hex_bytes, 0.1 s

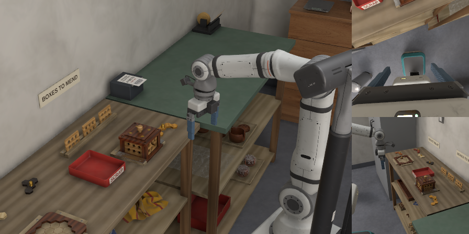R 95 927 1471, 0 100 0, 66 0 75, 110. Base. Camera 1167, 0 51 86, 100 -1 0

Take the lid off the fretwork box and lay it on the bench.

80080080080080080000089B800800
